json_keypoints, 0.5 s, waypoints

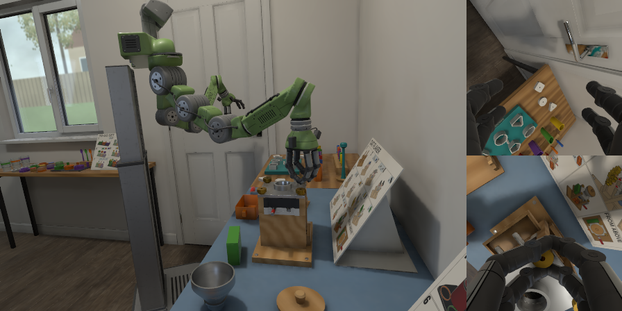R 434 -648 194, 1 -1 -100, 46 -89 1, 0, tips 20 3 142, 18 9 148, -18 7 146, -18 -2 143. L 512 429 329, 52 28 -81, 71 38 59, 98, tips 19 57 147, 18 -57 147, -18 -57 147, -18 57 147. Base. Camera 49 -1425 466, 21 95 -21, 97 -24 -8
{"right": {"points": [433.8, -647.7, 313.6, 429.9, -639.5, 193.5, 439.0, -657.3, 193.7], "thumb": [19.9, 3.2, 141.9], "index": [18.4, 8.5, 148.4], "middle": [-18.4, 6.6, 145.9], "ring": [-18.4, -1.6, 143.4]}, "left": {"points": [450.0, 396.0, 425.7, 554.3, 451.3, 363.2, 470.1, 406.7, 294.0], "thumb": [18.8, 57.0, 146.6], "index": [18.4, -56.7, 146.9], "middle": [-18.4, -56.6, 147.0], "ring": [-18.4, 56.7, 146.7]}, "base": [0.0, 0.0, 0.000]}

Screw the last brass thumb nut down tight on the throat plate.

{"right": {"points": [434.1, -647.6, 312.8, 419.7, -637.5, 192.7, 449.6, -657.7, 192.9], "thumb": [18.7, -16.2, 146.3], "index": [18.4, 15.9, 146.5], "middle": [-18.4, 16.3, 146.3], "ring": [-18.4, -15.7, 146.4]}, "left": {"points": [450.2, 396.0, 425.7, 554.7, 451.4, 363.2, 470.3, 406.6, 293.9], "thumb": [18.8, 57.1, 146.5], "index": [18.4, -57.1, 146.9], "middle": [-18.4, -56.9, 147.0], "ring": [-18.4, 57.0, 146.7]}, "base": [-0.1, 0.0, 0.000]}
